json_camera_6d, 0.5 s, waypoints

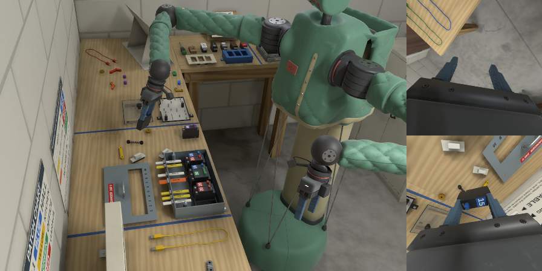R -241 -85 1685, -32 85 42, -33 32 -89, 55. L 312 232 1220, -20 91 36, 68 -13 72, 73. Base. Camera 1137, 5 -80 -60
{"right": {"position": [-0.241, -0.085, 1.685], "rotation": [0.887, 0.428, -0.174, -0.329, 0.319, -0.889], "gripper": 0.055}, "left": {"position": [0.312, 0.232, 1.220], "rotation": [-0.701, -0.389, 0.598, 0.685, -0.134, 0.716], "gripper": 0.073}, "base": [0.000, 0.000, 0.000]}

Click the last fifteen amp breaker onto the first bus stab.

{"right": {"position": [-0.098, 0.003, 1.581], "rotation": [0.690, 0.438, -0.576, -0.677, 0.109, -0.728], "gripper": 0.047}, "left": {"position": [0.312, 0.234, 1.220], "rotation": [-0.701, -0.390, 0.597, 0.685, -0.134, 0.716], "gripper": 0.073}, "base": [0.000, 0.000, 0.000]}
